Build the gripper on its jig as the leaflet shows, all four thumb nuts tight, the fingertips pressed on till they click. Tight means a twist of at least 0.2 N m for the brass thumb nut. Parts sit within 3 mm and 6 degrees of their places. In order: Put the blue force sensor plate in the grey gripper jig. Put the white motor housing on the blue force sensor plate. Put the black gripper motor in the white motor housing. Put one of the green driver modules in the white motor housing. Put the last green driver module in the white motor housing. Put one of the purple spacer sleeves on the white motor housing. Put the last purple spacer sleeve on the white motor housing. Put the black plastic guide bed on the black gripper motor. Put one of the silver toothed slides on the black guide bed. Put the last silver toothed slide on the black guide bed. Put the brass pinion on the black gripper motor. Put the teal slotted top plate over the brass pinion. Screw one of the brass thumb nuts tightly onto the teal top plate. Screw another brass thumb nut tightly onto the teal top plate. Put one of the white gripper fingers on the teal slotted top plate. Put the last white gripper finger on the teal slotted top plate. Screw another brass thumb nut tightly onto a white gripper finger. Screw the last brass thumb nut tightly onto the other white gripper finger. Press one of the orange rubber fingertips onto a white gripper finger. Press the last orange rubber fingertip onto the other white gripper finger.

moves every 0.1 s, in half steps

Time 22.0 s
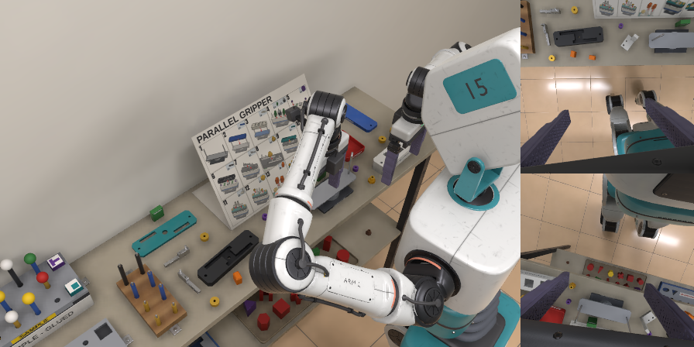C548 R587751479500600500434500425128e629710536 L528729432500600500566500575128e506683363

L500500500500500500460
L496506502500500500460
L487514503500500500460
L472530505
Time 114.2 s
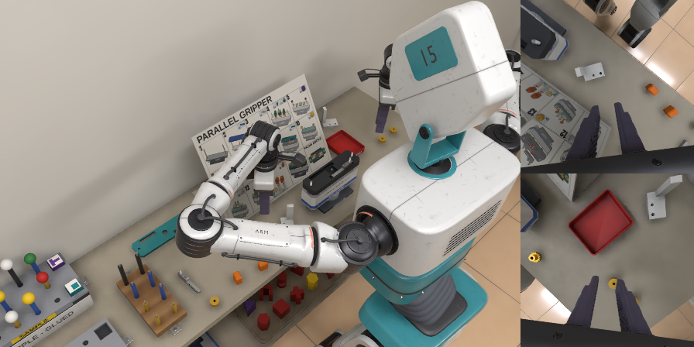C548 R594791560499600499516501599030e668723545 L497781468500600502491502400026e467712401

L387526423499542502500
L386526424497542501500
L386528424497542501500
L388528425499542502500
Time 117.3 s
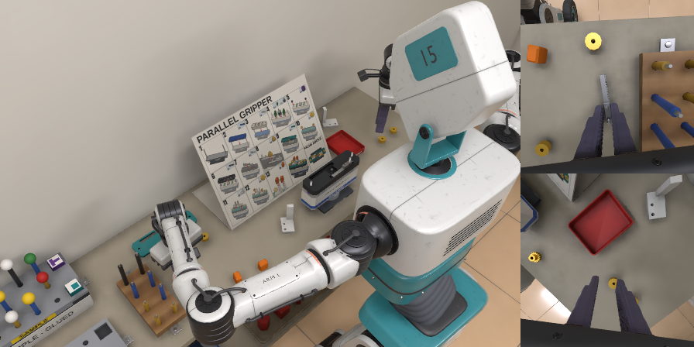C548 R594791560500600500516501599030e668723545 L446808433500600500432500427009e475728364

hold
hold
L500492500
L500480500
L510462507500496500500
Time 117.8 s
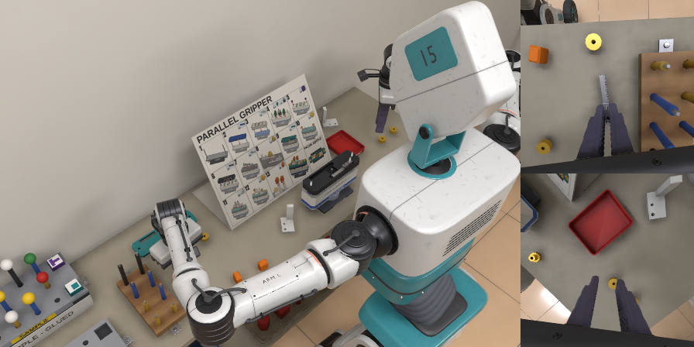C548 R594791560500600500516501599030e668723545 L446806433500600501432500427009e475728364

L527444521500488500500
Re501500498 L551438540500476500500e492482516
L578442559500464500500e487478534
L593448572498456499500e478476551
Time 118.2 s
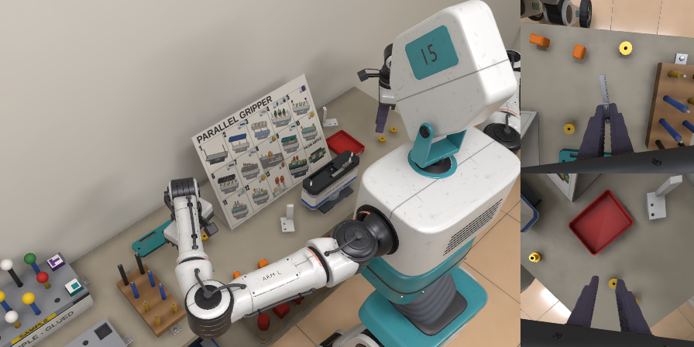C548 R594791560500600500516501599030e668723545 L457793441499600501445501416009e473725368

L600452575499452497500e476472562
L603456579501452498500e476470576
L605458580501452498500e479470588
L608460579499450497500e484462600
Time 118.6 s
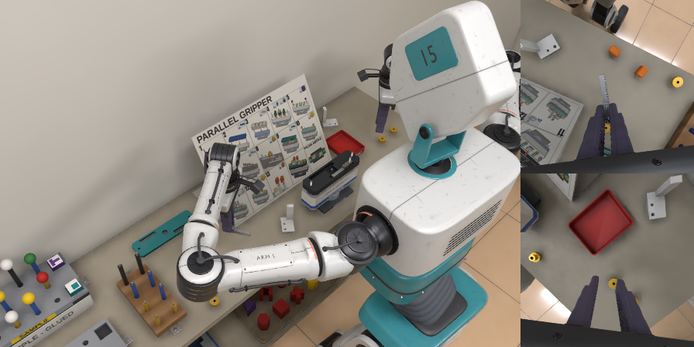C548 R594791560500600500516500599030e668723545 L479783458499600501478500402009e468718384

L607460581501450498500e493456607
Re500494500 L607462581501450498500e502456612
L606462578501450498500e514456616
L607464581501450498500e526454618
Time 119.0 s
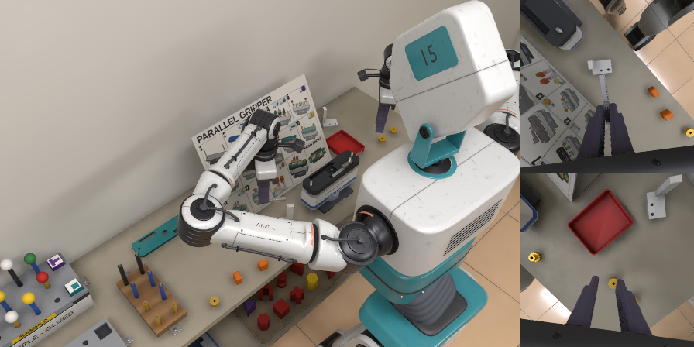C548 R594791560500600500516500599030e668723545 L502775476499600500516500401009e468708409

L607468581501452498500e539454615
L602474576501454498500
L593482572503456499500
L582490563503462499500
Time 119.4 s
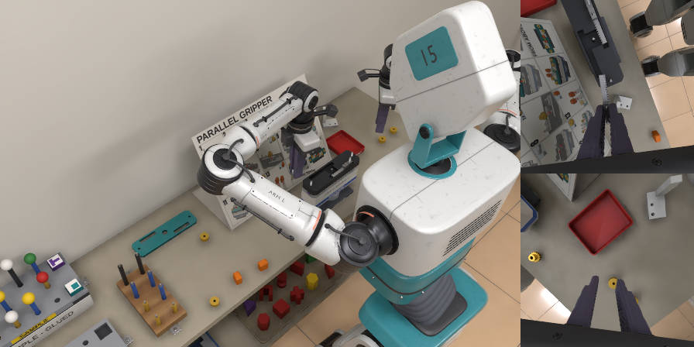C548 R594791560500600500516500599030e668723545 L524769492499600500548500413009e478700433

L570496552503468499500e547482565
L553502541503476499500e540486548
L539506529501482498500
L524512519501488498500
